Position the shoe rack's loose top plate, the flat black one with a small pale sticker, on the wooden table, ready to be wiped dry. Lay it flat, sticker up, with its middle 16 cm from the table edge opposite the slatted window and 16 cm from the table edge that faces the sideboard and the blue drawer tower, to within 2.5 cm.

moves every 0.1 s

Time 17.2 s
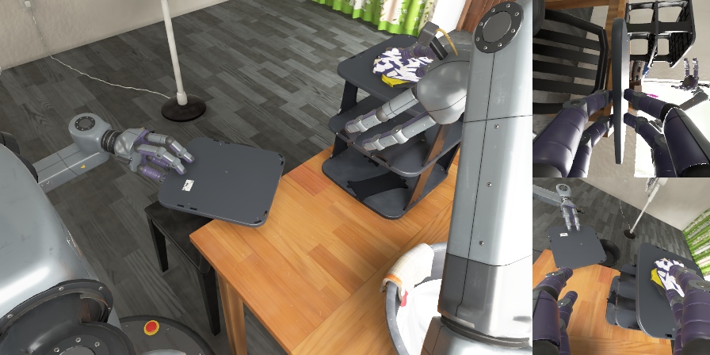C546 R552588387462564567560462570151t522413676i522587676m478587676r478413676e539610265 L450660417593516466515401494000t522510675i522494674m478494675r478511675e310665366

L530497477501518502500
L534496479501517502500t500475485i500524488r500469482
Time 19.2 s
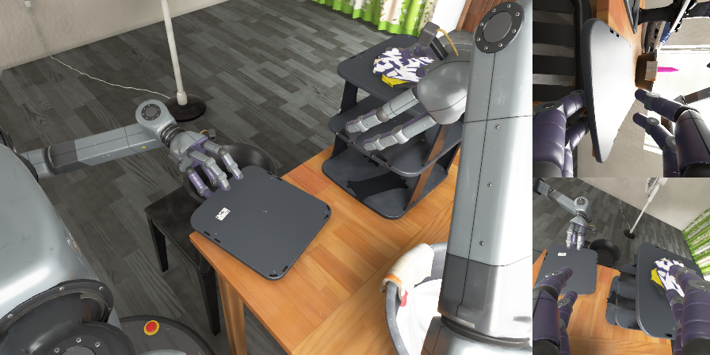C546 R552588387462564567560462570151t522413676i522587676m478587676r478413676e539611265 L477662404574529439522404482052t522530676i522459675m478458675r478530676e329664413

Li500509500m500504500
Li500510500m500507500
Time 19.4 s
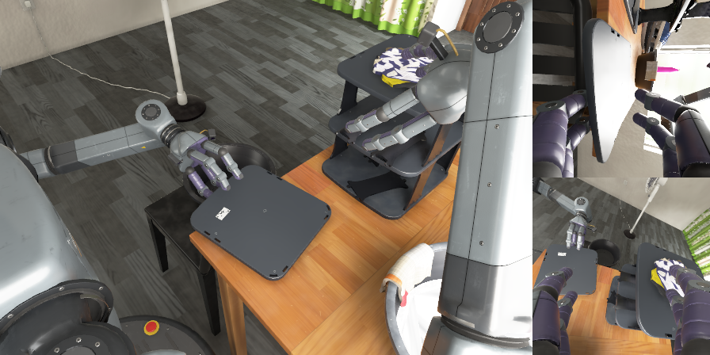C546 R552588387462564567560462570151t522413676i522587676m478587676r478413676e539611265 L477662404574529439522404482049t522530676i522462675m478460675r478530676e329664413

Li500509501m500508501
Li500507501m500507501
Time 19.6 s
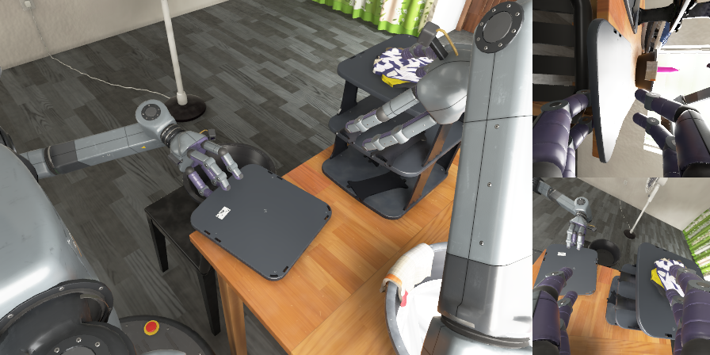C546 R552588387462564567560462570151t522413676i522587676m478587676r478413676e539611265 L477662404574529439522404482043t522530676i522468676m478465676r478530676e329664413

Li500506500
Lm500503500
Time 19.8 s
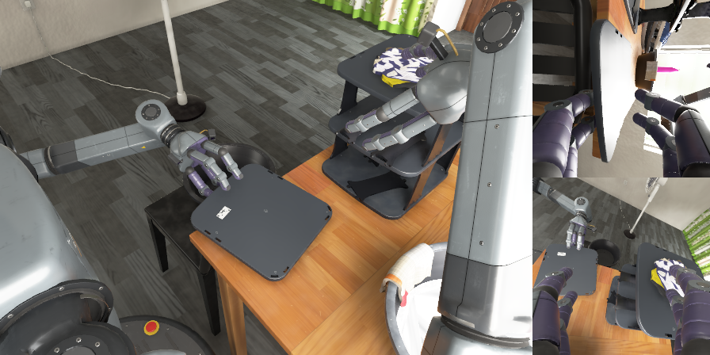C546 R552588387462564567560462570151t522413676i522587676m478587676r478413676e539611265 L477662404574529439522404482041t522530676i522470676m478468676r478530676e329664413

hold
hold
L502502499504500504500
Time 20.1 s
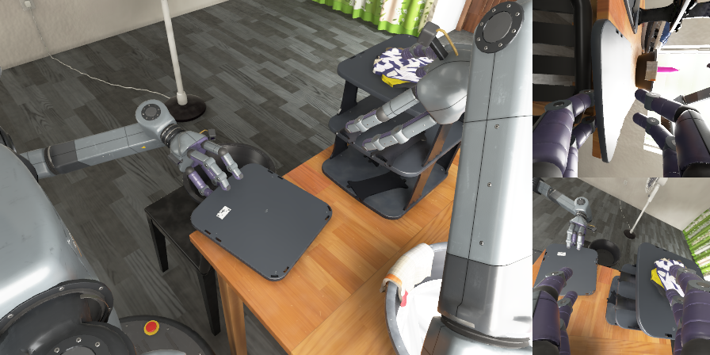C546 R552588387462564567560462570151t522413676i522587676m478587676r478413676e539611265 L477662404574529439522404482040t522530676i522471676m478469676r478530676e329664414

L503504497508500509500i500502499
L504507496510500512500
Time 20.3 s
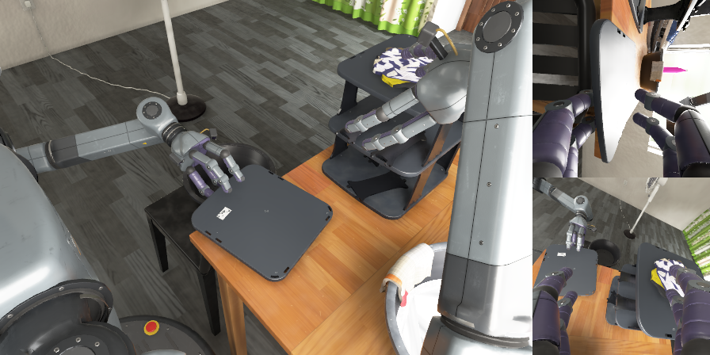C546 R552588387462564567560462570151t522413676i522587676m478587676r478413676e539611265 L478663403571537441529407477040t522530676i522471676m478469676r478530676e330661418

L504509496511500513500i500501499
L504509497512500514500
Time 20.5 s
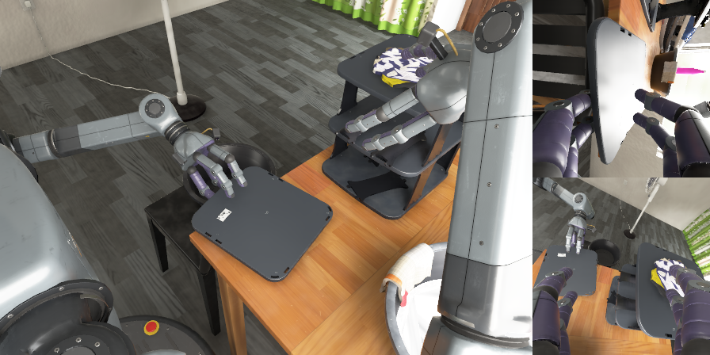C546 R552588387462564567560462570151t522413676i522587676m478587676r478413676e539611265 L479666402567549444538413469039t522530676i522472676m478469676r478530676e331656425

L504509497512500514500i500499500
L504507497512500514500
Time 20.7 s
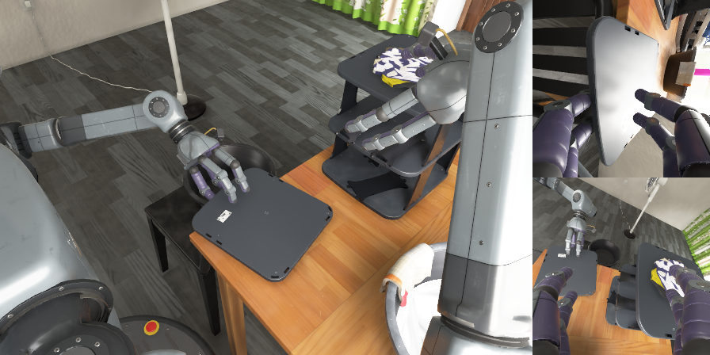C546 R552588387462564567560462570151t522413676i522587676m478587676r478413676e539610265 L479669402561561449547420461040t522530676i522471675m478469676r478530676e336651431

L503505498511499513500
L500502507509498510500i500499500
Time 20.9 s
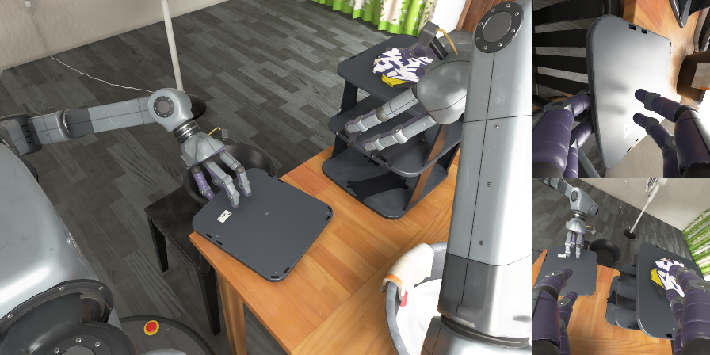C546 R552588387462564567560462570151t522413676i522587676m478587676r478413676e539610265 L480670402555571455555429455040t522530676i522471675m478469676r478530676e341649435

L496500517506498507500i500499500
L493500526503497504500
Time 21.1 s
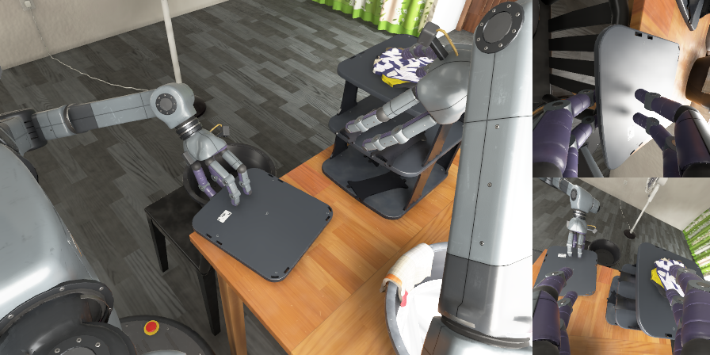C546 R552588387462564567560462570151t522413676i522587676m478587676r478413676e539610265 L480670404552575459558433453040t522530676i522471675m478469676r478530676e343647437

L491498531501496502500
L492492526500496500500
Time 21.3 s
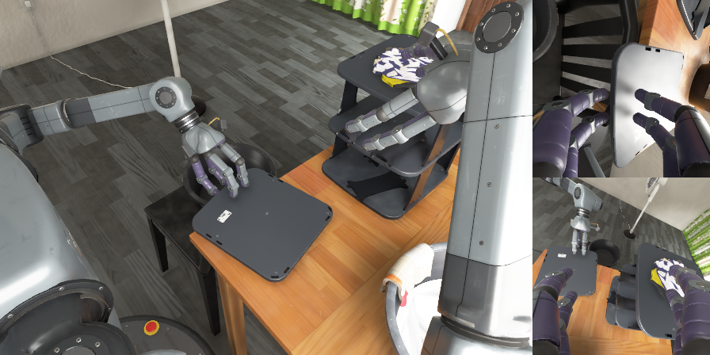C546 R552588387462564567560462570151t522413676i522587676m478587676r478413676e539611265 L478671411551577461561436454041t522530676i522470676m478469676r478530676e340644438

L495486517
L500485505
